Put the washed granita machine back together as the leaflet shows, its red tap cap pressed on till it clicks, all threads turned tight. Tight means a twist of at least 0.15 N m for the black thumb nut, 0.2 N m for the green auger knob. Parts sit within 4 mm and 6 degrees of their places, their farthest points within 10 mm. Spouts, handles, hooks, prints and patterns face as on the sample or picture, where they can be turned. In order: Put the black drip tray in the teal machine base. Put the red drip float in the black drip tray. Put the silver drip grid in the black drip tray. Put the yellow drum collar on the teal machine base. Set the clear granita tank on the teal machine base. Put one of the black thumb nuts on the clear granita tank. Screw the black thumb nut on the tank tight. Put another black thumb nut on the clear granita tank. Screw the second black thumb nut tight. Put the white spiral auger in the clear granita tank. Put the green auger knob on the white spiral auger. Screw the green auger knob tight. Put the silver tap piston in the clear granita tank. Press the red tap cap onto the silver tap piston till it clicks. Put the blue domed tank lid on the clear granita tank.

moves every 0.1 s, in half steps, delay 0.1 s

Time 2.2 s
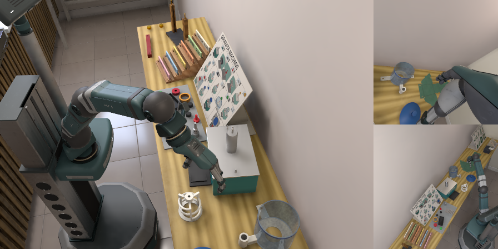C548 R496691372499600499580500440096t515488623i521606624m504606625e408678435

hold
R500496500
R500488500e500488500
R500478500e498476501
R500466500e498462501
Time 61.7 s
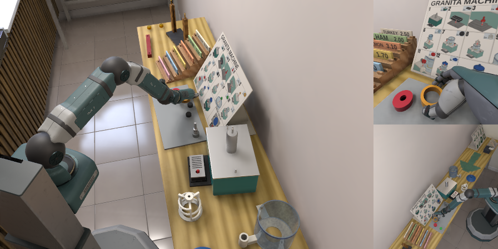C548 R478785552486581557597499525054t515515625i524582626m506587626e425675470

Ri499490499m500492499
Ri499489499
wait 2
R497496499
R497488499
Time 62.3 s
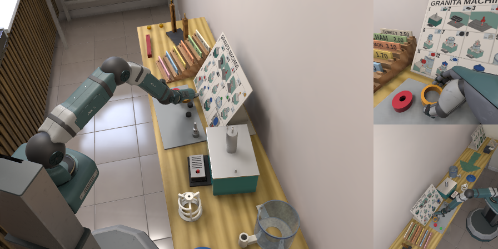C548 R478785552486581557597499525053t515516624i524582625m506586626e425675470

R499474498
R501460493500502500500
R510448476500504500500t502512498m500498499
R519440457500506500500
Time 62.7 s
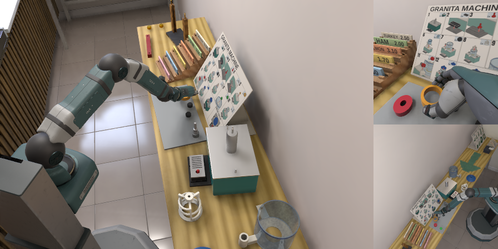C548 R478779551486581557597500525052t515515624i524581626m506582625e425671469

R525432437500510500500
R531430424498512501500
R535428413498514501500
R539428407500516500500
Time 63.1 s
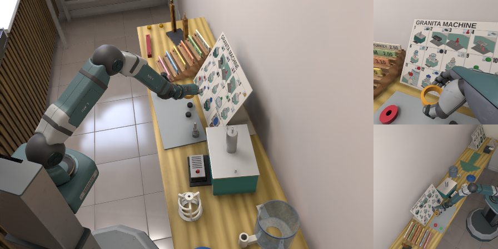C548 R484766538490581558598500517052t515515624i524581626m506583625e425658461

R541430402500518500500
R542432400498518501500
R543434397498518501500
R544434394500520500500
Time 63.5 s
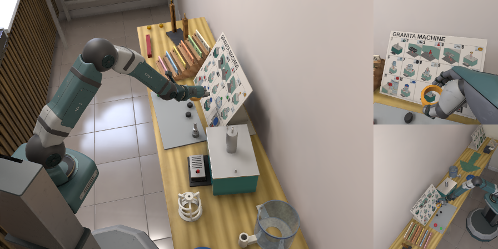C548 R493749515498581559600500503052t515515624i524581626m506583625e423640445

R545434392500520500500
R547436391500520500500
R548438388498522501500
R549438386498522501500
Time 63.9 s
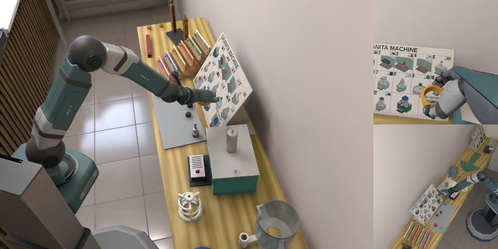C548 R502738496506580559600500490052t515515624i524581626m506583625e421633435

R549440386500522500500
R548442384500524500500
R549448381500524500500
R551450380500524500500
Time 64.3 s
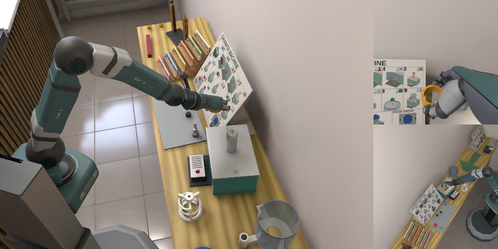C548 R512725473515580557597500474052t515515624i524581626m506583625e416626423

R551460380498524501500
R548474388498522501500
R535510418500516500500t503512499m500498500
R522540454499508498500
